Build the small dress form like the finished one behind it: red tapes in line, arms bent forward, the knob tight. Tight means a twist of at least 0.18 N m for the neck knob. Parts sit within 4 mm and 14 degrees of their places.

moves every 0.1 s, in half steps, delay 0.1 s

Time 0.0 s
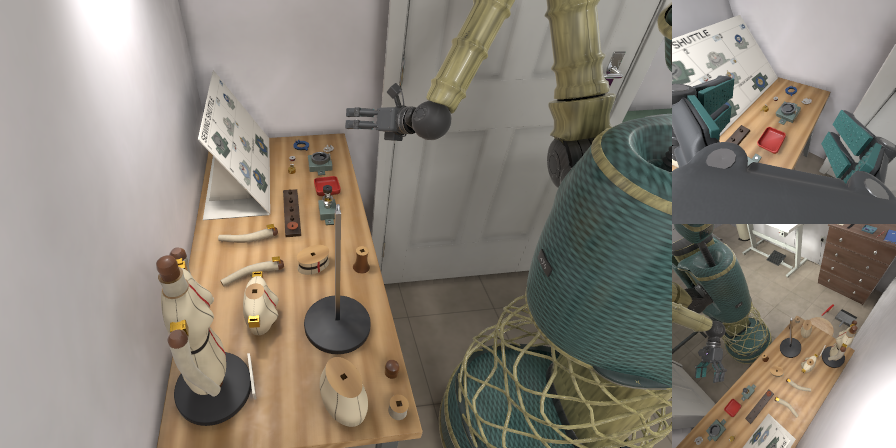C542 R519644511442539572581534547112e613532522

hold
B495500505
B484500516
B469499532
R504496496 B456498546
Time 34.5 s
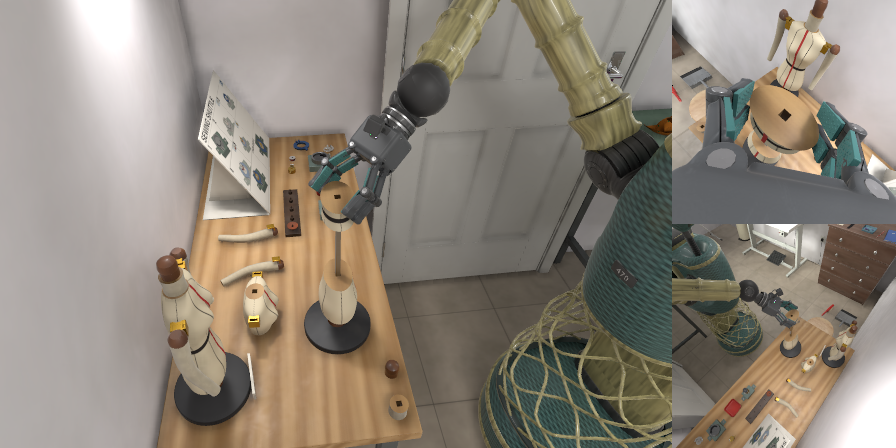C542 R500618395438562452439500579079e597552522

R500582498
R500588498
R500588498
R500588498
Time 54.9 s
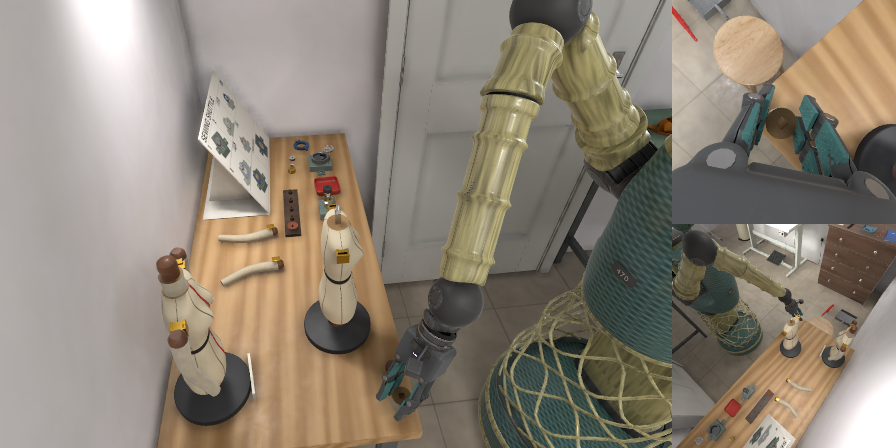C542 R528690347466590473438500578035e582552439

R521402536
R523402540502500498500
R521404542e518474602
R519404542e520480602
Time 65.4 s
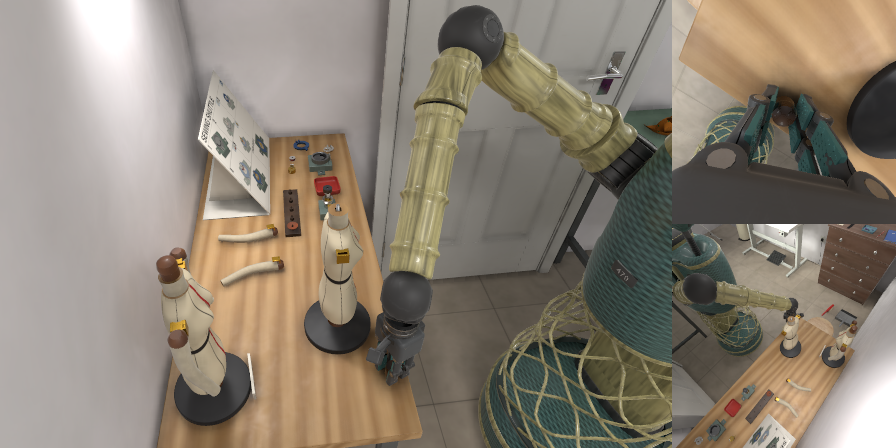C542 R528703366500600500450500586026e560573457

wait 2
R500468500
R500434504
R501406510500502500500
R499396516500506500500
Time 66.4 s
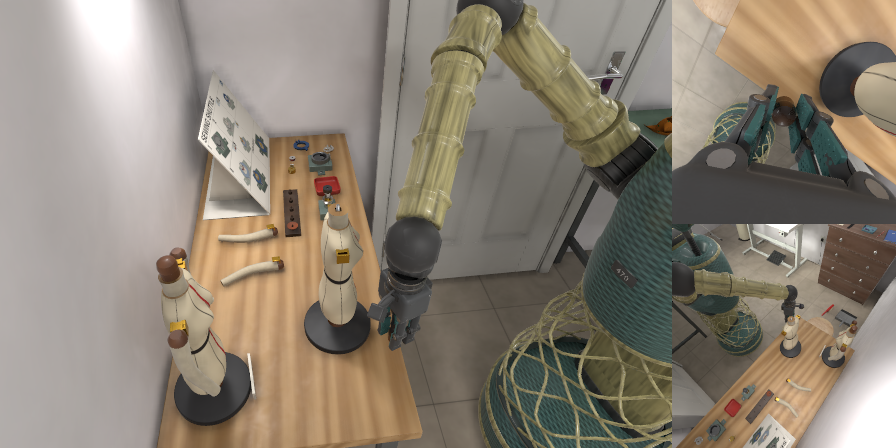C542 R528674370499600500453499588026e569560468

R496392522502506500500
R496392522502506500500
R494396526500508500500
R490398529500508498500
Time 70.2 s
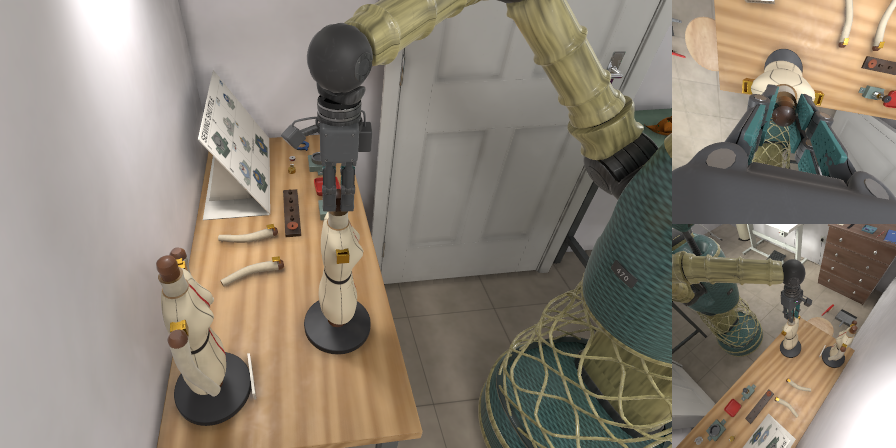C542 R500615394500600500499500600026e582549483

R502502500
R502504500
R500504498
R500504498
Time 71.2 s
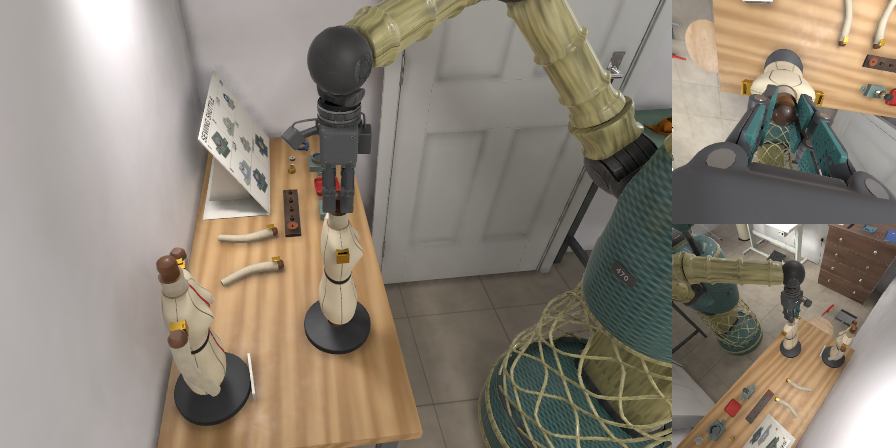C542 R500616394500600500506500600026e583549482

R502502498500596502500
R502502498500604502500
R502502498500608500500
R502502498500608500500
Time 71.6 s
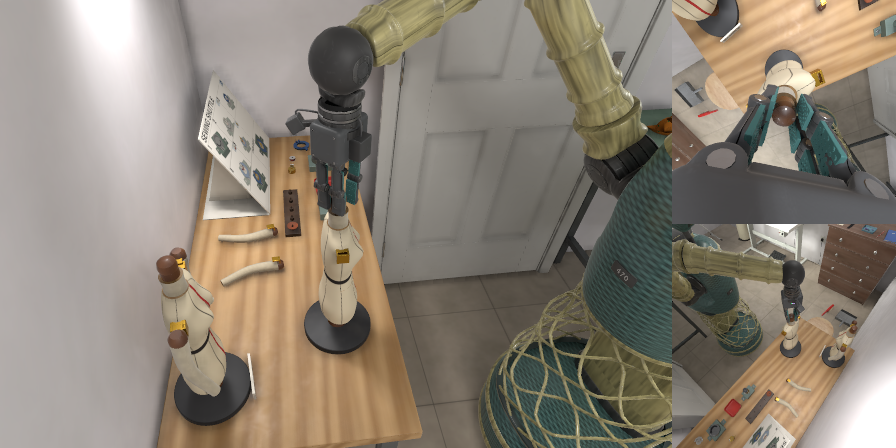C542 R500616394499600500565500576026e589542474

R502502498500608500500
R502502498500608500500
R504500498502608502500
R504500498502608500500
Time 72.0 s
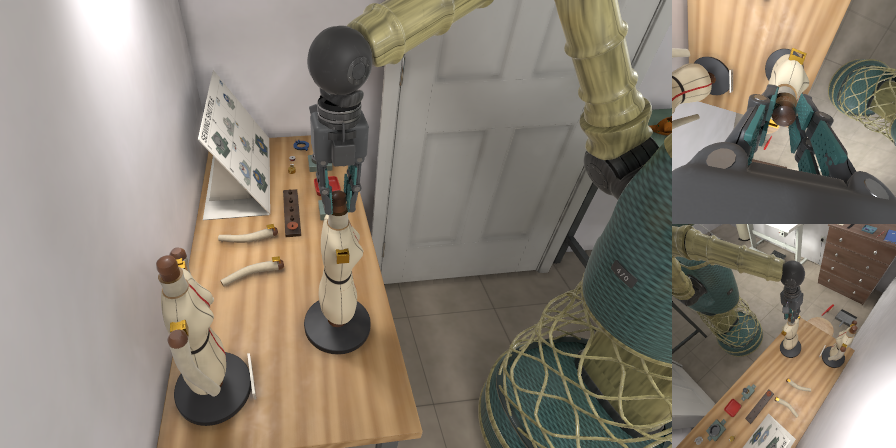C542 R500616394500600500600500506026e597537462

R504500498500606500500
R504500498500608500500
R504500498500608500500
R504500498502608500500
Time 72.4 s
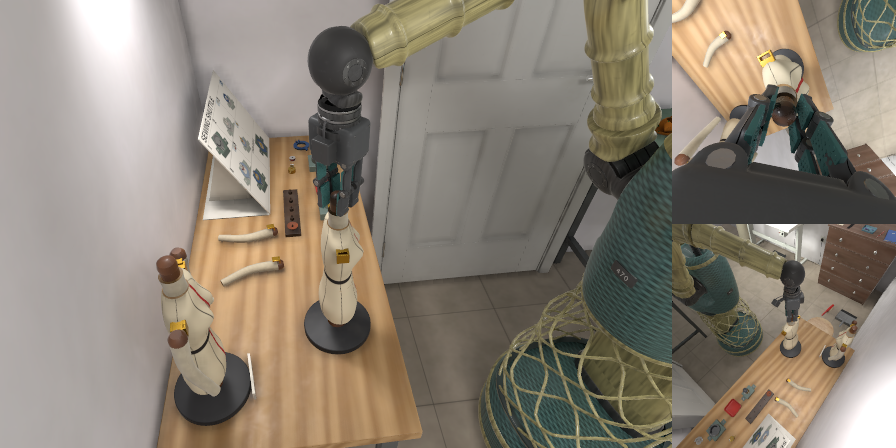C542 R500616394500600500574500433026e605534447

R504500498500608500500
R504498498500606500500
R504498498500606500500
R504498498500602500500
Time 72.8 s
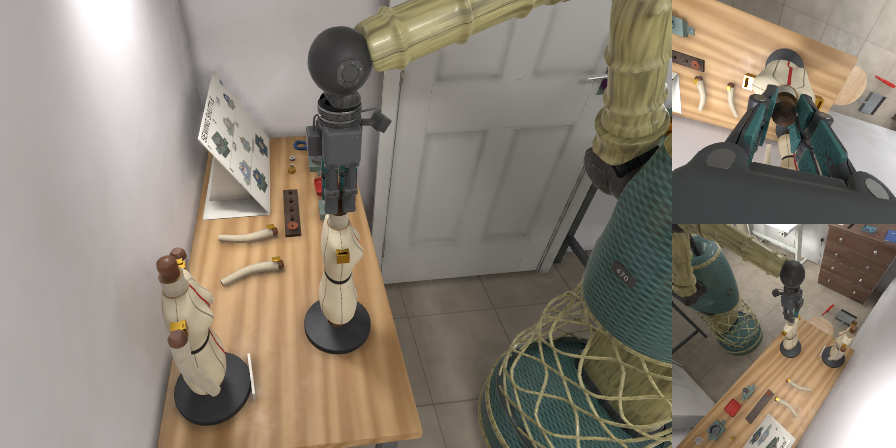C542 R500617395500600500505500400026e611534431

R504498498500596500500e516510449
R504498498500594500500e505504480
R504498498500594500500e503502492
R504498498500594500500e502500498
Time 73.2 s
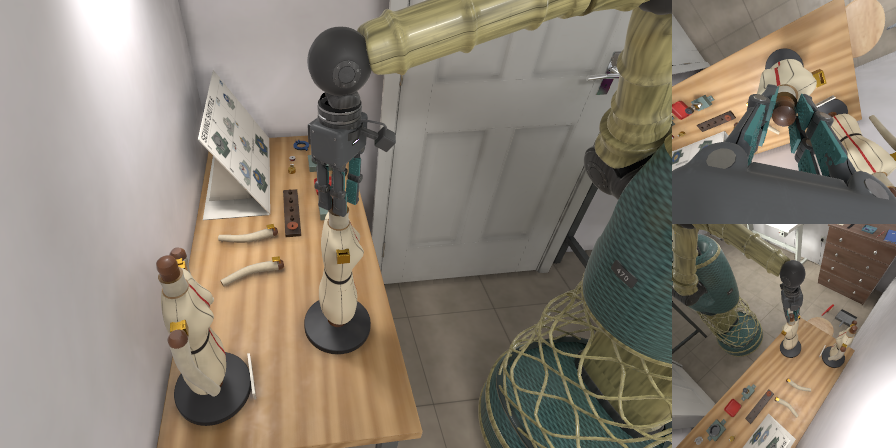C542 R500617394500600500437500422026e614536421

R504498498500594500500e500498504
R504498498500594500500e502500498
R504498500500594500500e502500498
R504498498500594500500e502500500
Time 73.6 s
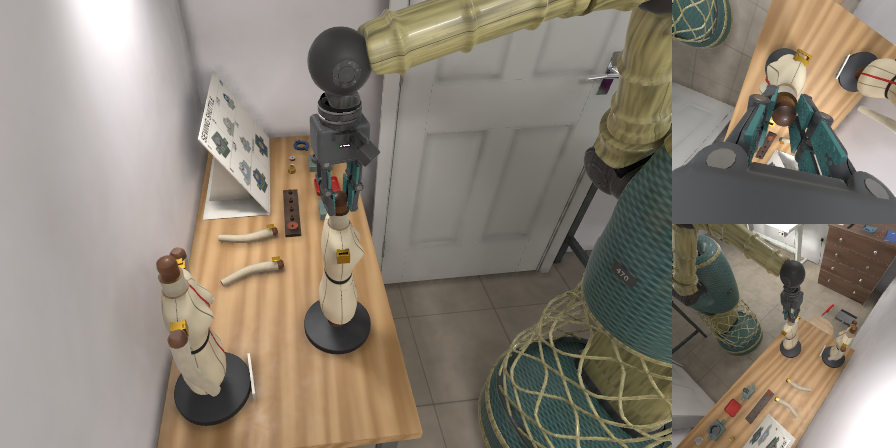C542 R500617395500600500402500480026e615536421

R504498498500594500500e502500500
R504498498500592500500e502500498
R504500498500584500500e502500496
R504500498500572500500e500498504
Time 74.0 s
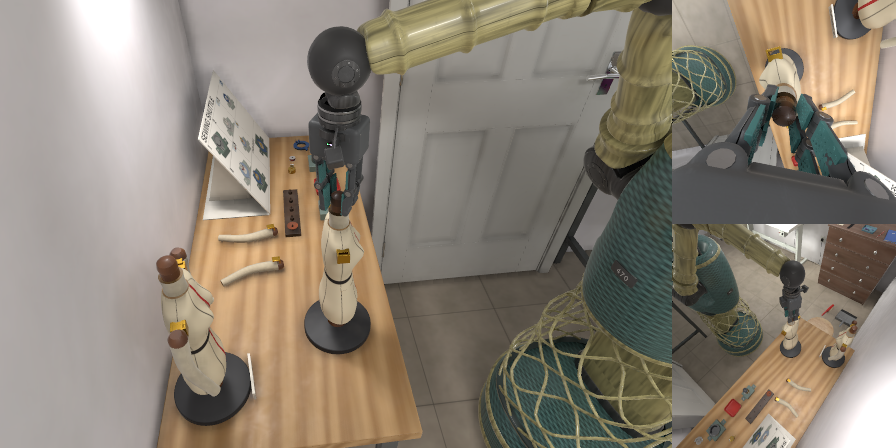C542 R500617394500600500415500553026e615536420

R504500498500550500512e499496512
R502500498500524500500
hold
hold
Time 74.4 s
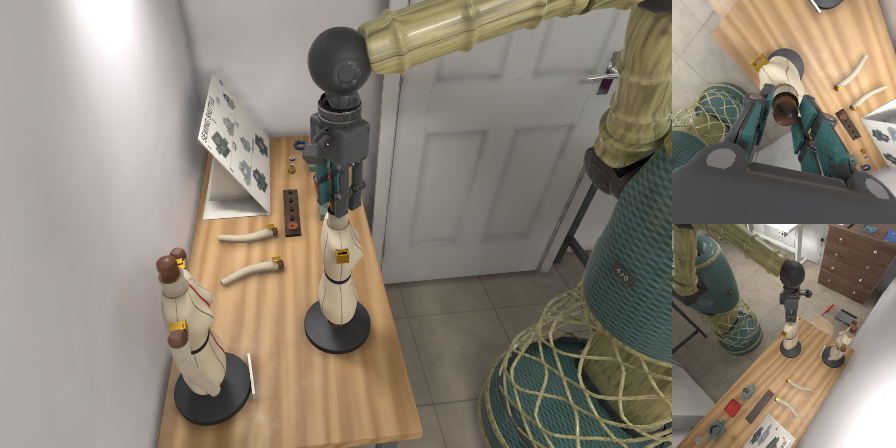C542 R500617394500600500435500576037e614536421

R500500502500488500500
R500500502500466500500
R500498502500438500500e486488549
R500500500500414500500
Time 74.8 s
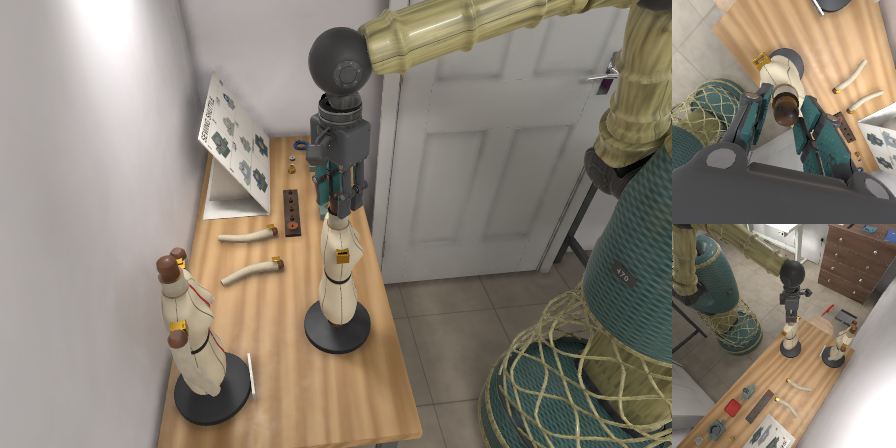C542 R500617394500600500427500568038e614535424

R500500502500400500500
R500500500500396498500e470494576
R500500498500396498500
R498500500500396500500
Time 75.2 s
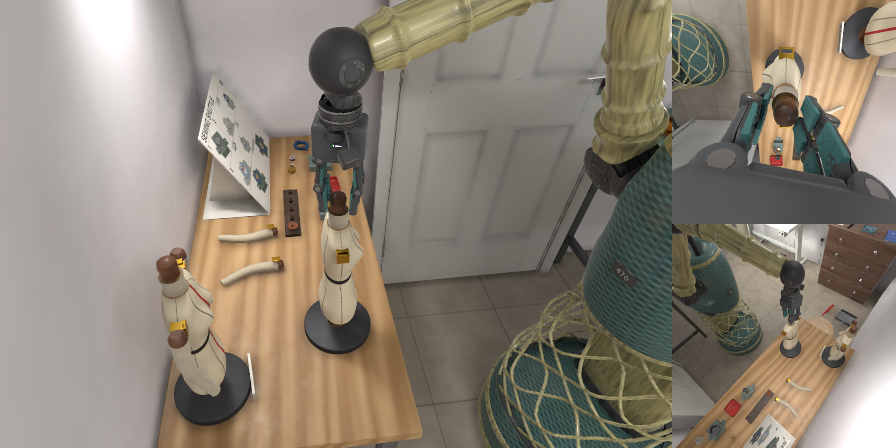C542 R500617394500600500400500505038e609533438

R500500500500396500500e466506574
R502498500500396500500
R500500500500396498500
R498502500500396498500e461520567
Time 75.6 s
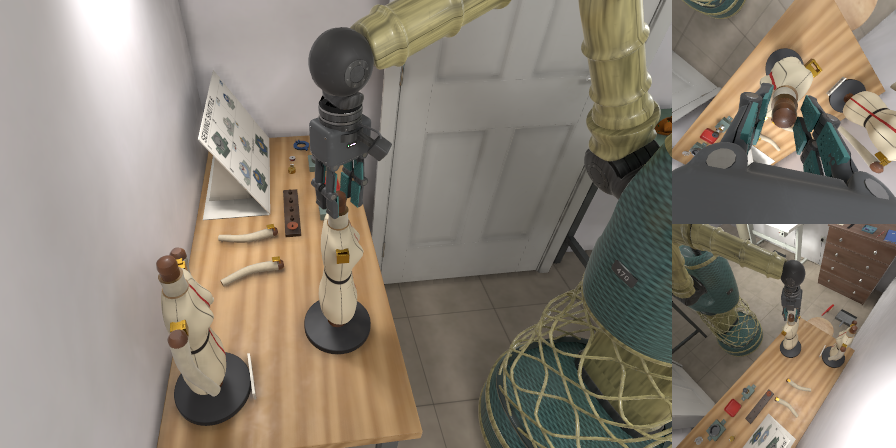C542 R500616394500600501432500426038e600535457

R498502498500396498500
R500500502500398500500
R500500500500396500500e463528561
R502500498500396498500
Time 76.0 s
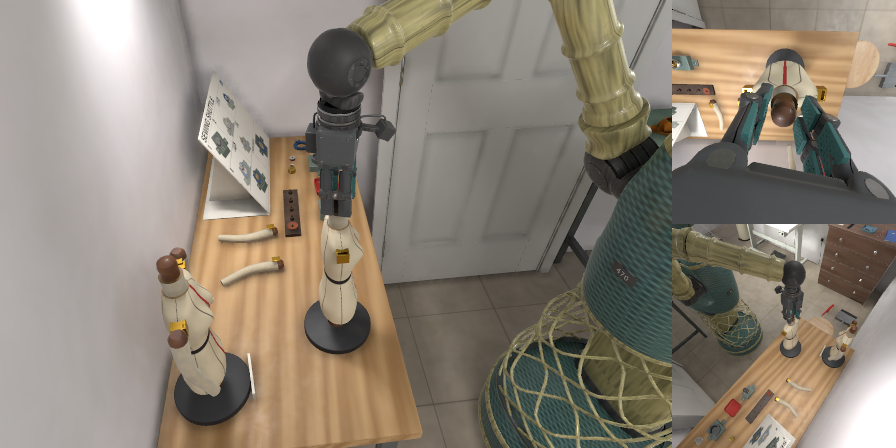C542 R500617394500600501494501400038e594539467

R500500500500396498500
R500500500500396500500e462532549
R500500500500396500500
R500502500500396498500
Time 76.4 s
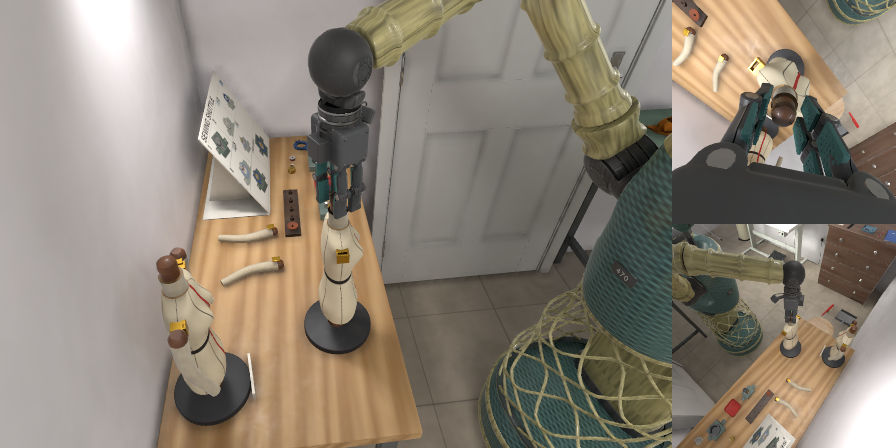C542 R500616394499600501566501425038e586545478

R500502498500396498500e465538537
R500500498500396500500
R500500500500396500500e468540532
R500500500500396500500
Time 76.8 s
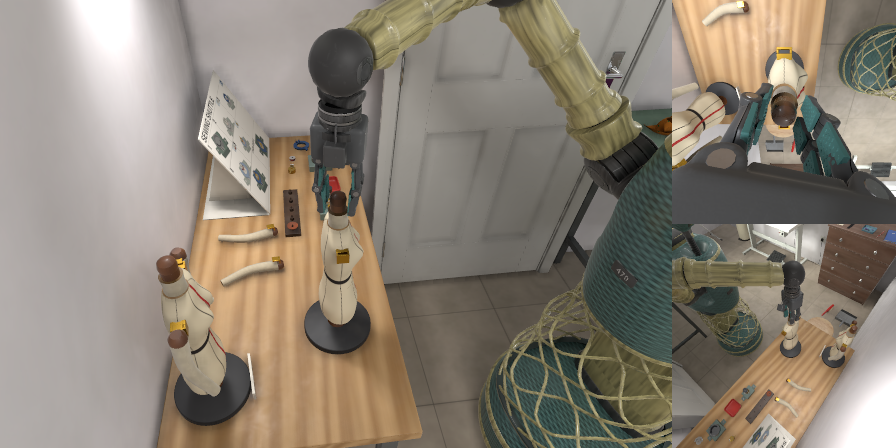C542 R500616394499600500600501493038e578553486

R500500500500408498500
R502500500502426498500e477528516
R502500498500450500500
R500502498500478500500
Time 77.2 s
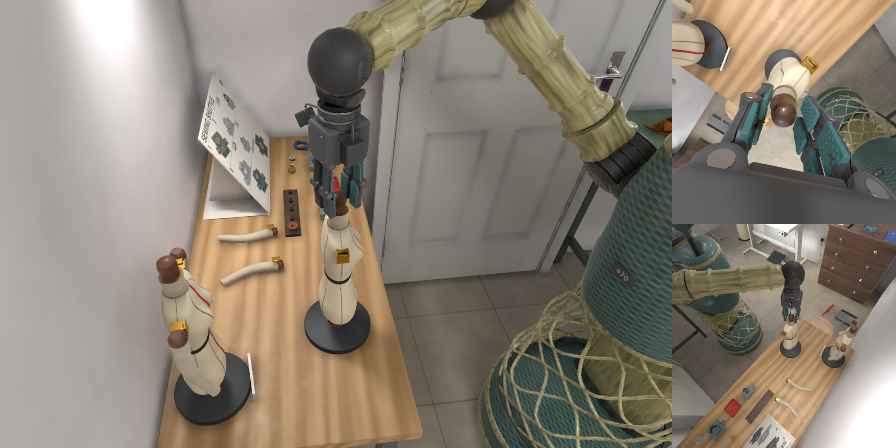C542 R500616394500600500579500561038e572561492

hold
hold
R500498500500500500476
hold
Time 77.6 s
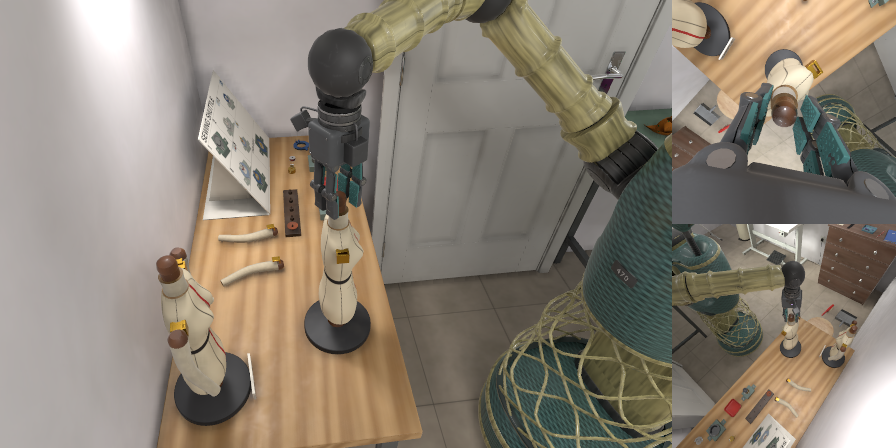C542 R500616394500600500576500565038e572561492

hold
hold
hold
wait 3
R500500498500524500500
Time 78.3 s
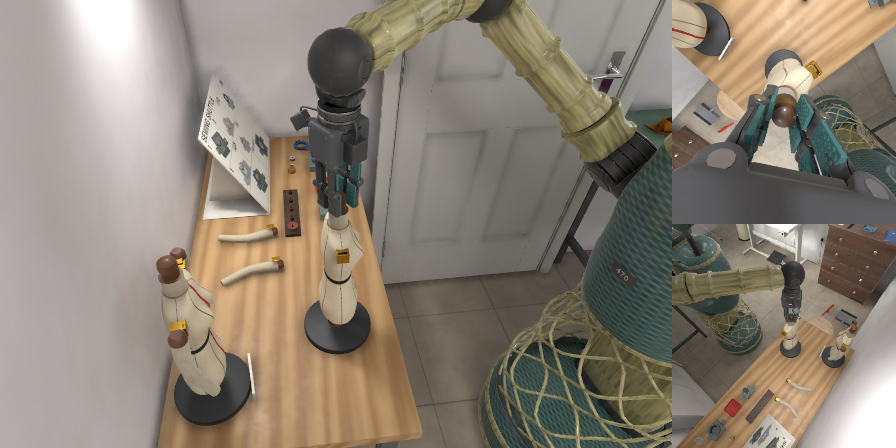C542 R500616395500600500576500565026e572561492

R502500498500552500500
R502500498500578502500
R502500498500594502500e526468478
R500500498500602500500
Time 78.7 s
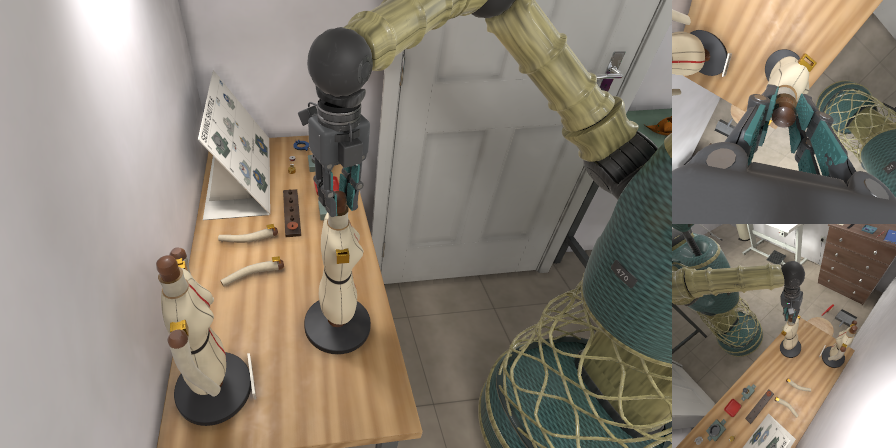C542 R500616395500600500593500536026e575557490

R500500498500604500500
R502498498500604502500e533462466
R502498498500604502500
R500498498500604500500
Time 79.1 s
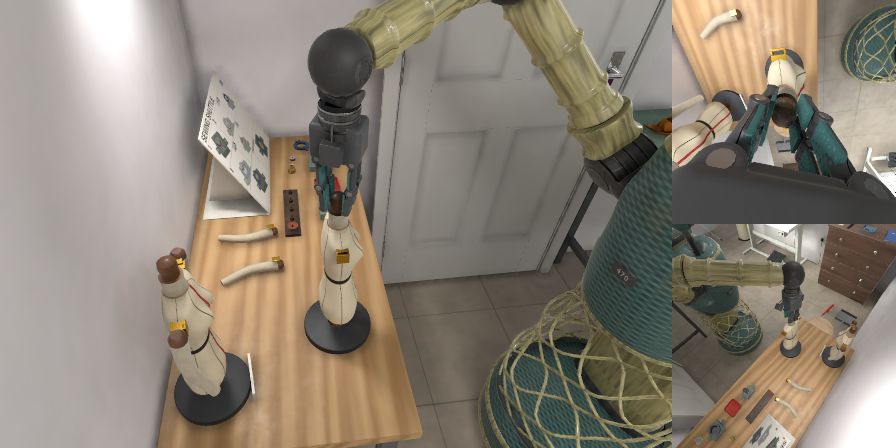C542 R500616394500600500592500461026e581550484

R502498498502606500500e534466454
R502498498502606500500
R502498498500604502500
R502496498500604502500
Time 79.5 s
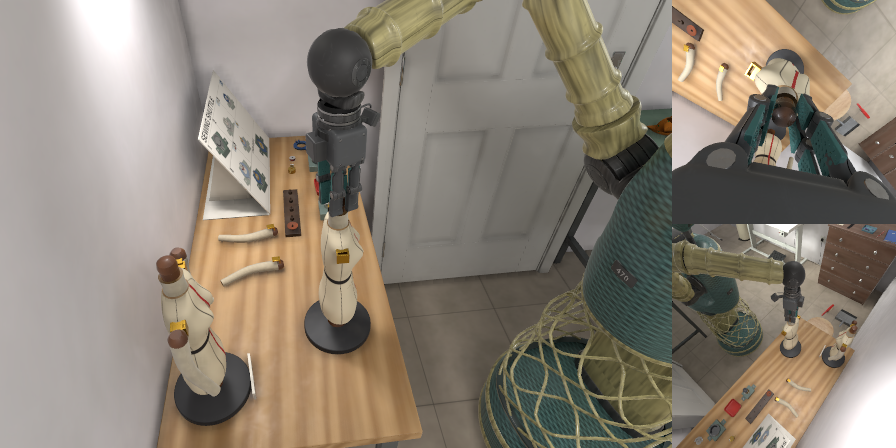C542 R500617394500600500538500407026e589543474

R502496498500604500500e536474445
R502496498500604500500
R502496498500604502500
R502496498502604502500e537482437
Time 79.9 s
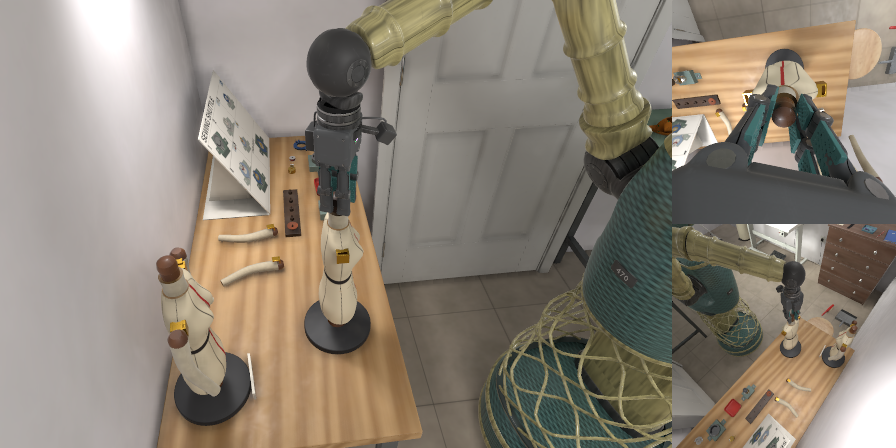C542 R500617394501600500462500408026e597537462

R504496498502604500500
R504496498500604500500
R504494498500604500500
R504494498502604502500
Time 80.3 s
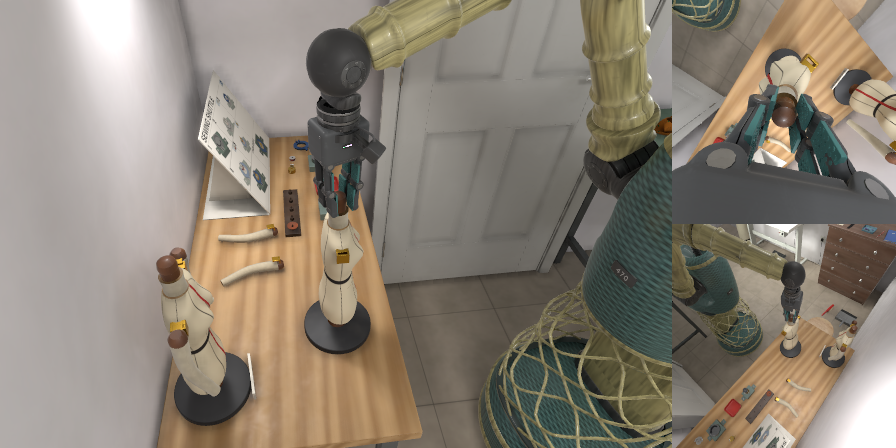C542 R500617394501600500408501461026e604534448

R504494498502604502500e531500428
R504494498500604500500
R504494498500600500500
R504494498502584500500
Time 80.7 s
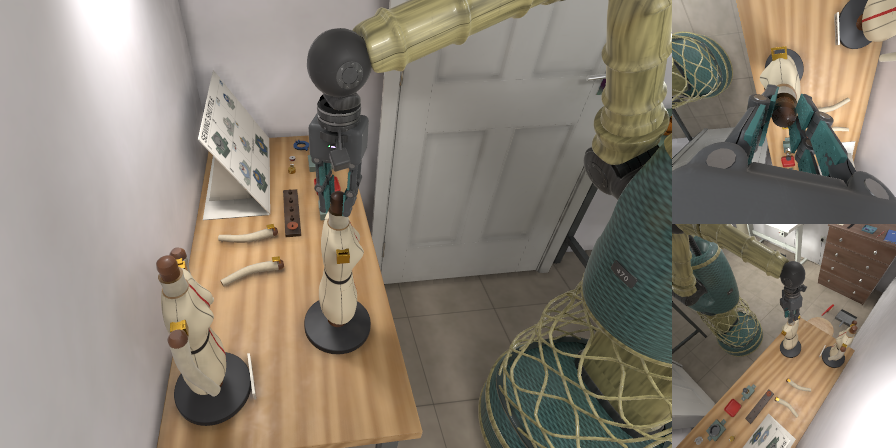C542 R500617394500600499407501537026e610534433

R506494498502564502512
R504494498502534502500
R504494500500512500500
R502500500
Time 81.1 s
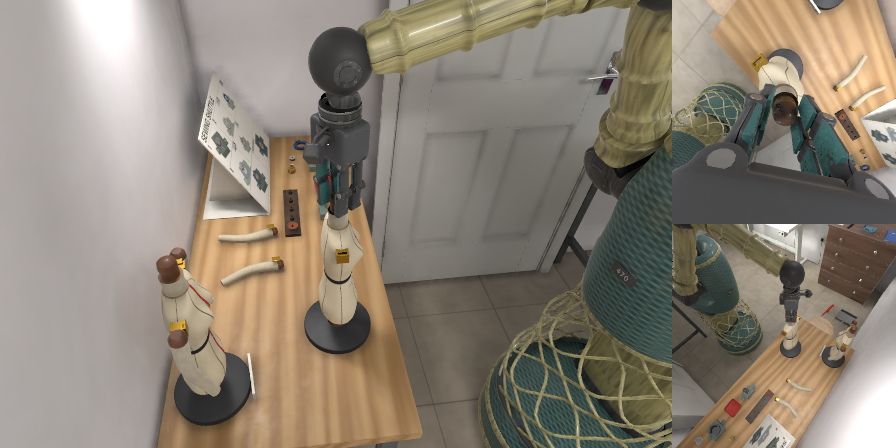C542 R500616394500600500435500576037e614536422

R500502500500496500500
R500502500502474500500
R500500500502450500500
R500500500500422498500e479490561
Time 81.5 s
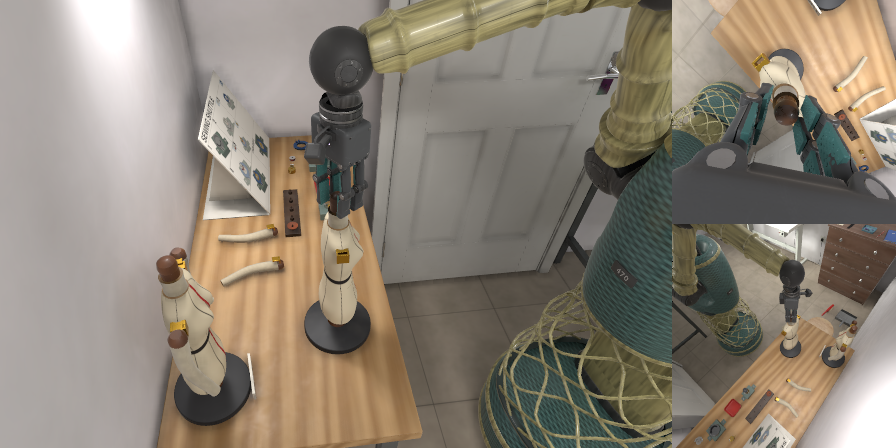C542 R500616394500600500430500571038e614535423

R500500502500402498500
R500500502500394500500
R500500498500394500500e468496578
R500500498500394498500
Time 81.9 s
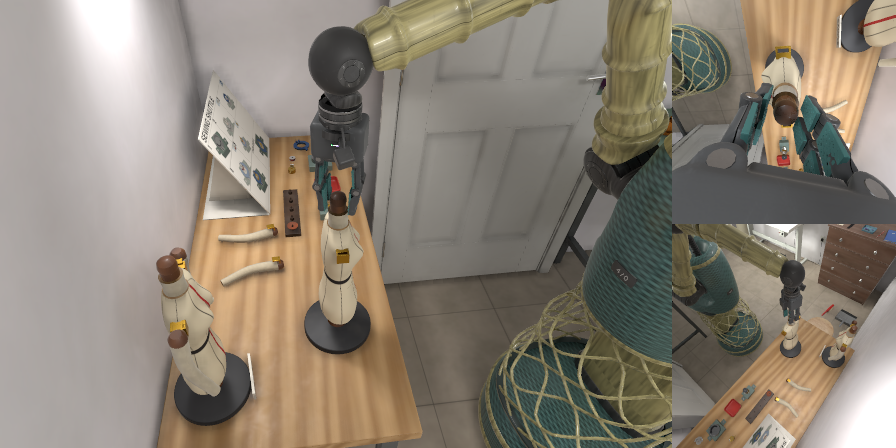C542 R500616395500600500401500512038e610533437

R498500502500394498500
R498500502500394498500
R500498498500392500500e462514575
R500500498500394500500
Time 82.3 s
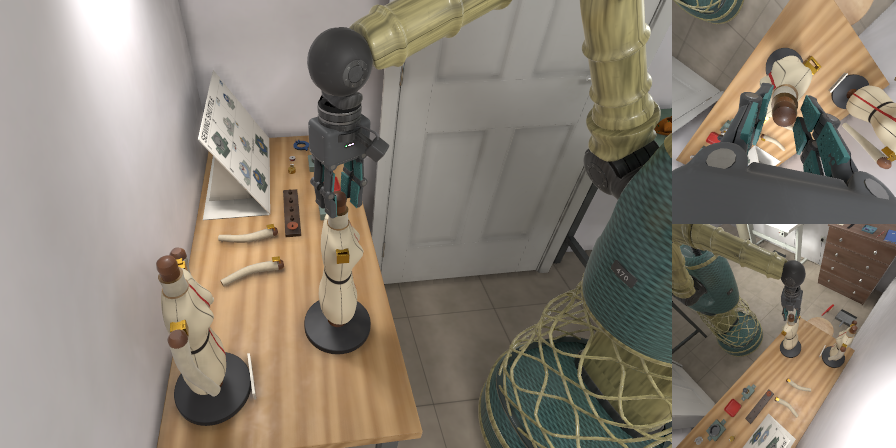C542 R500616394500600501422501438038e602534452

R500502502500394498500
R500502500500394498500e459526565
R500500498500394498500
R500500500500394498500
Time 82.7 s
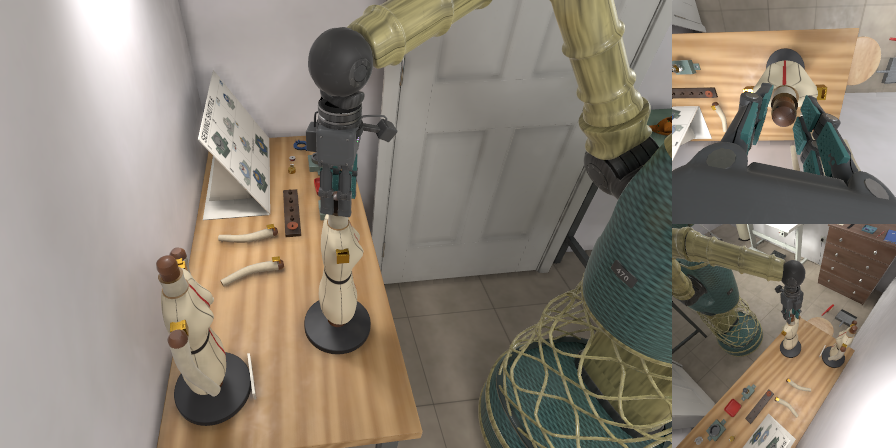C542 R500616394500600501490501400038e594539467

R500500500500394500500e462532553
R500500498500394500500
R500500500500392498500
R500502500500392498500e463538543
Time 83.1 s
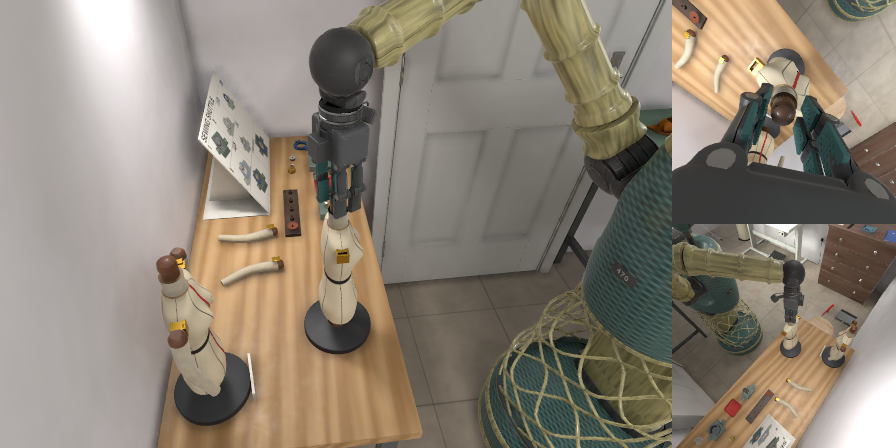C542 R500616394499600501564501423038e586545478

R500502500500394498500
R500500500500394500500e465540537
R500500498500392500500
R502500498500394498500
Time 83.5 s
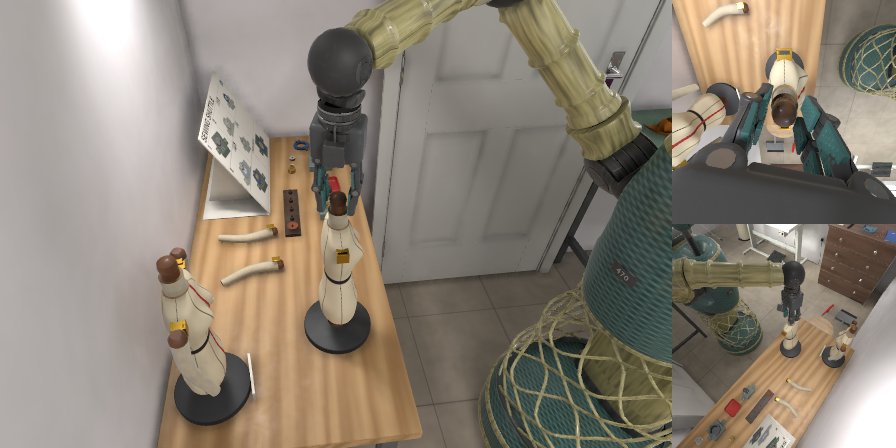C542 R500616394499600500600501493038e578554487

R500500498500394498500e468540526
R500502500500392500500
R500502502500396500500
R502500500502414500500e479530514
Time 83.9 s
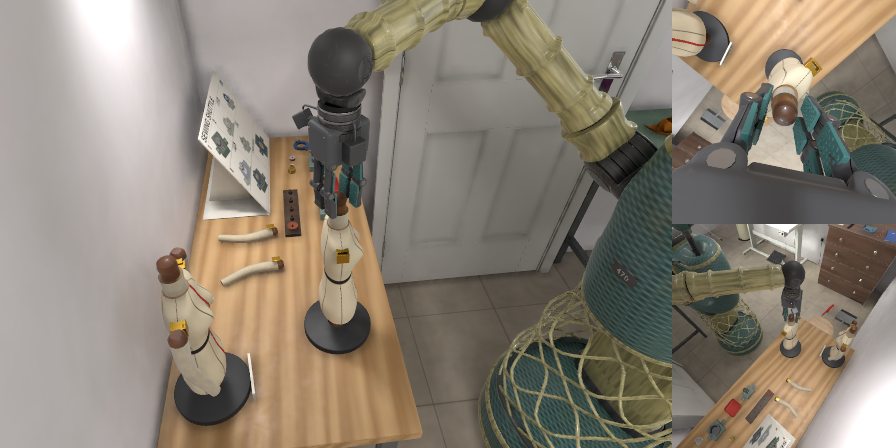C542 R500616394500600500574500567038e571562492

R502500498502436500500
R500500498500464500500
hold
hold
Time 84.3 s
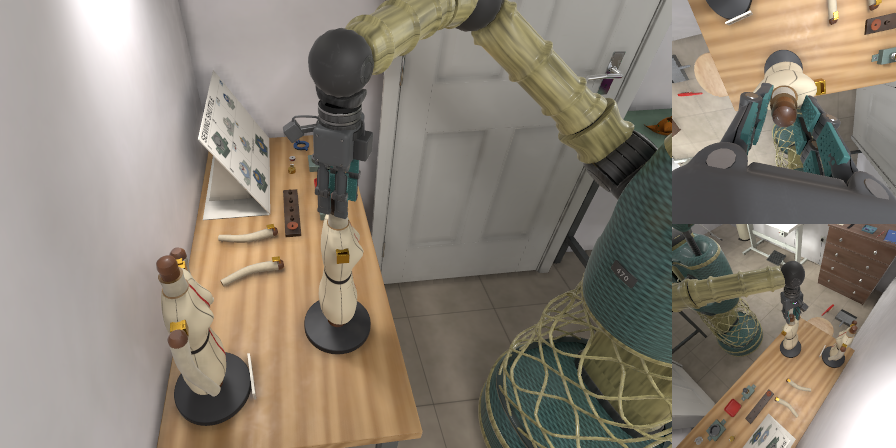C542 R500616394499600500534500594038e568566494

R500500498500500500476
R500500498
hold
hold
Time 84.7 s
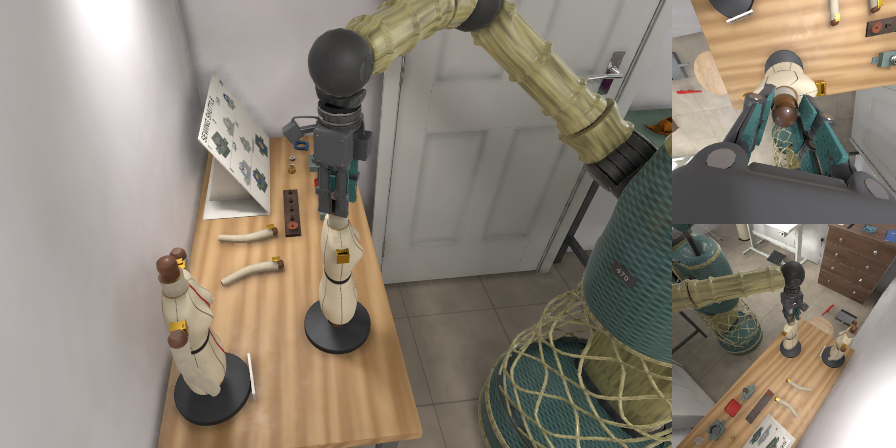C542 R500616394499600500533500594027e568567494

hold
hold
R500498498500524500500
R500498498500552500500
R500498498500580500500e517476489
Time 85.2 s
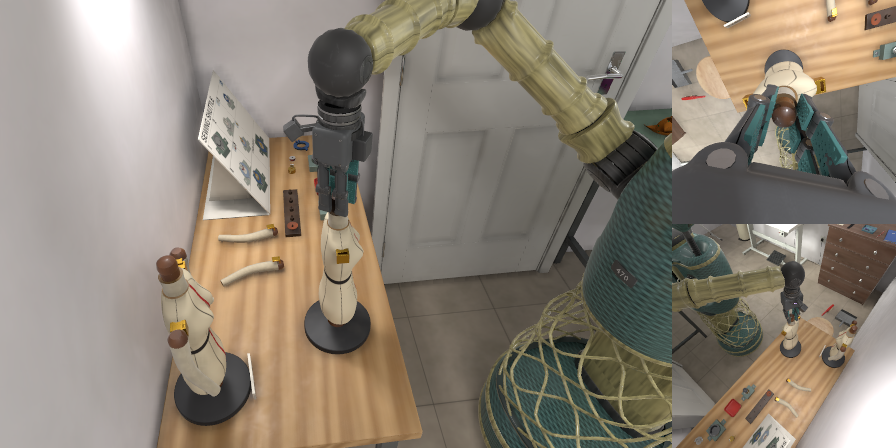C542 R500616394500600500545500590026e569566494

R500498498500598500500
R500498498500606502500
R500498498500606502500e530462476
R500498498500606502500
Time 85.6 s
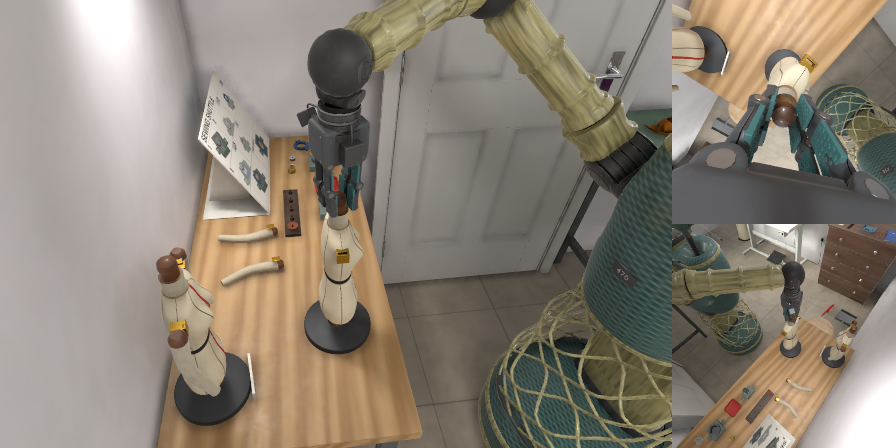C542 R500616394500600500593500538026e573559491

R500498498500608502500
R502496498500608502500e532462468
R500496498500606502500
R500496498500608502500
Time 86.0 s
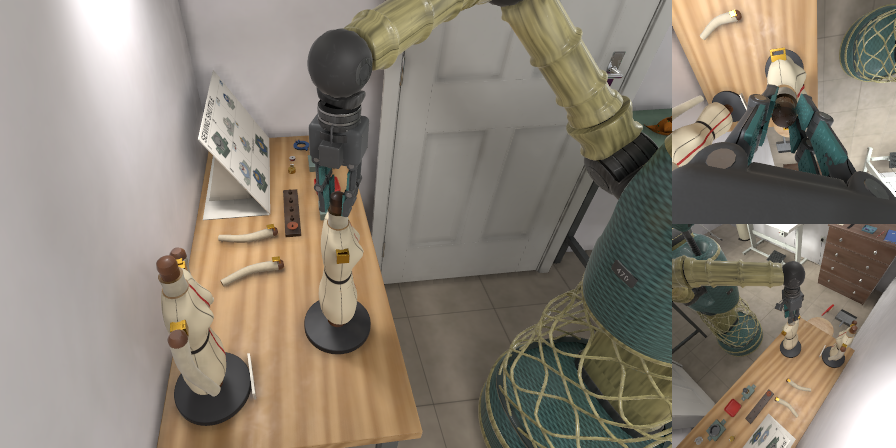C542 R500617394500600500592500461026e580551485

R502496498500608502500
R502496498500608502500e538466455
R502496498500606500500
R502494498502606500500
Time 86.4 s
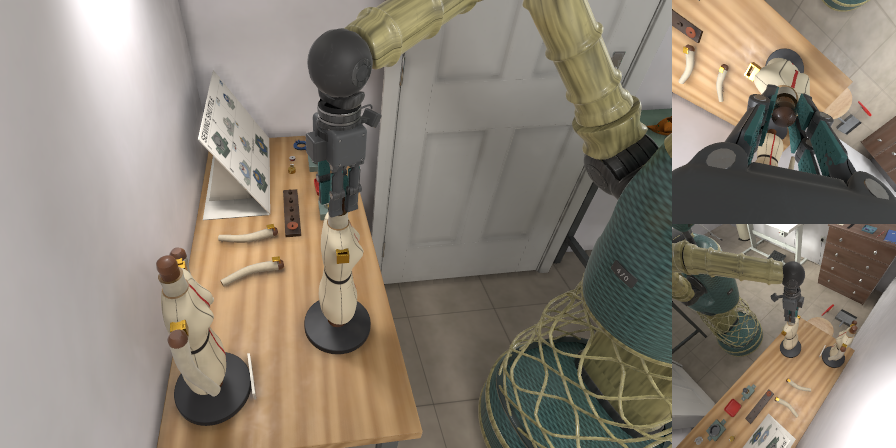C542 R500617394500600500535500406026e588544476

R502494498502606500500e538468443
R502494498502608502500
R502494498500608502500
R502494498500606502500e539482435
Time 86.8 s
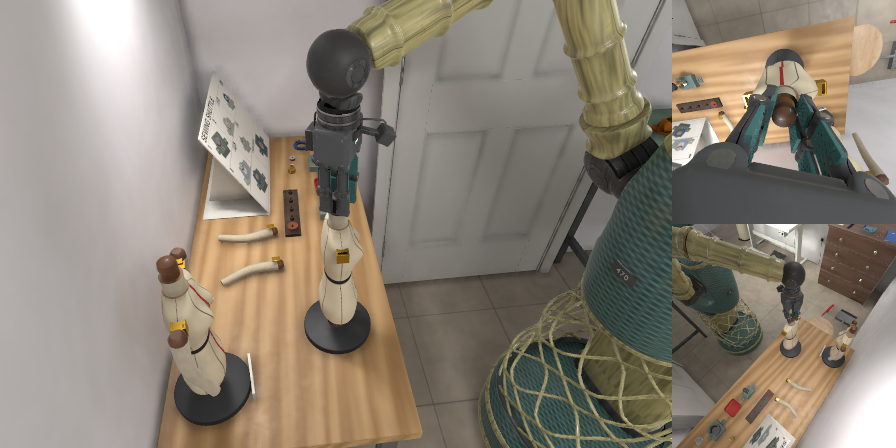C542 R500617394500600500457500410026e596537464

R504494498500606500500
R504494498500606500500
R504492498502608500500e536490426
R504492498502608500500e534494426
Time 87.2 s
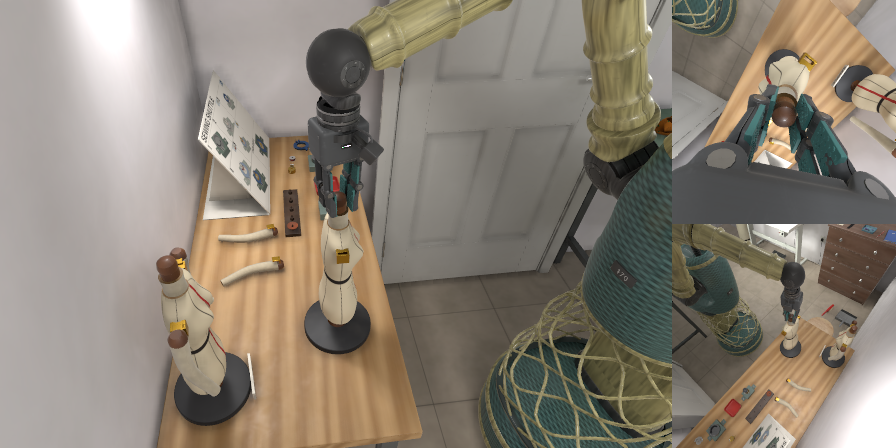C542 R500617394501600499406500467026e604534449

R504492498502606500500e534498424
R504492498502606500500e532502424
R506492498502604502500e530506424
R504492498502586502500
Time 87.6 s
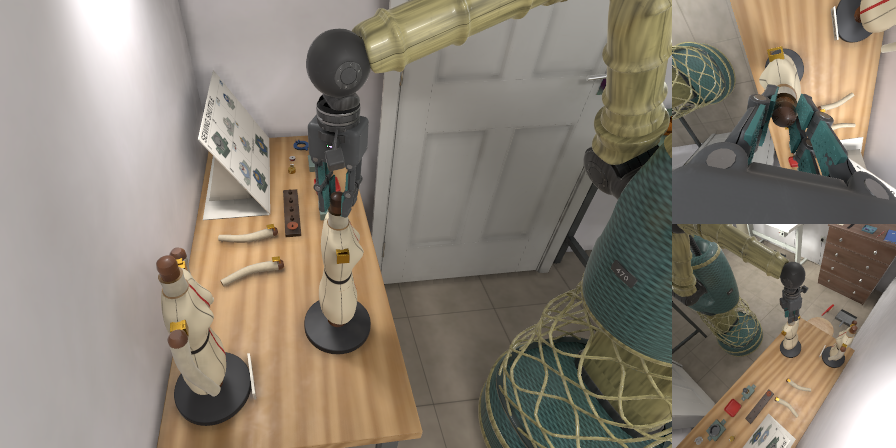C542 R500617394501600500411501545026e610534434

R504492498500564500512
R504492500500536500500
hold
hold
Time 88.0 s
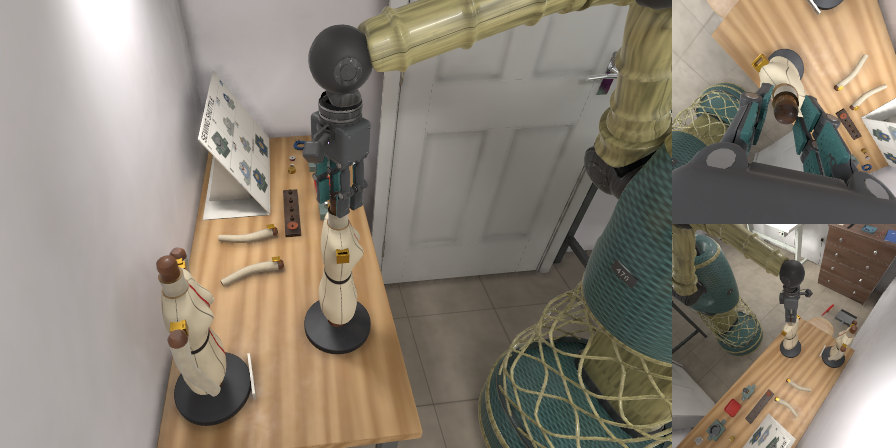C542 R500616394500600499435500576038e614535424

R498504498500496500500
R500502498500476500500
R502500500502450500500
R500500502502422500500
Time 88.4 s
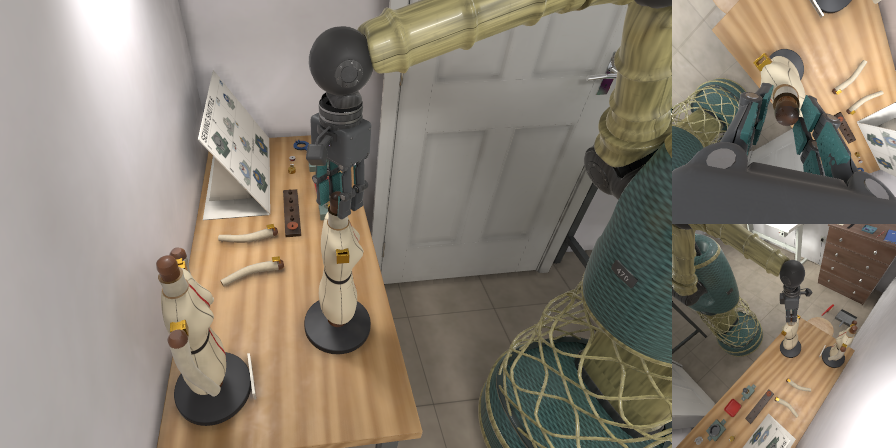C542 R500616394500600500426500568038e614535424

R498500502500404498500e472492574
R498500502500396498500
R500500502500394498500
R500500498500392500500
